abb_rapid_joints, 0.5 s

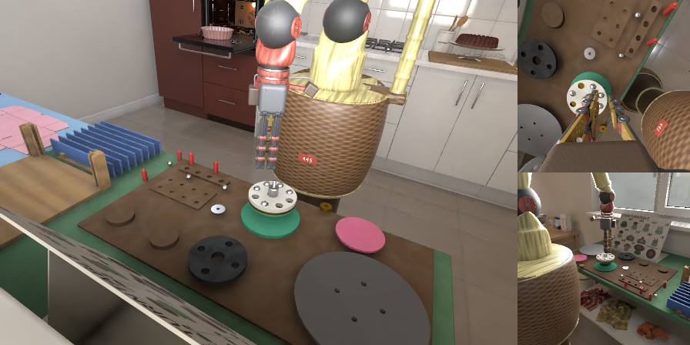R joints 7 4 38 114 1 24 55, 436 -45 149, 1 1 -100, -89 -45 -1, 21. Torso joints 251. Camera 998 178 483, -78 -33 -53, -43 90 7
MoveAbsJ [6.8,3.7,37.8,113.9,1.4,24.3,54.9], vmax, fine, tool0;
g_MoveTo 20.7;
Set_torso [250.7];

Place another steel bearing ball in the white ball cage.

MoveAbsJ [19.7,12.6,41.7,108.0,0.2,17.4,39.2], vmax, fine, tool0;
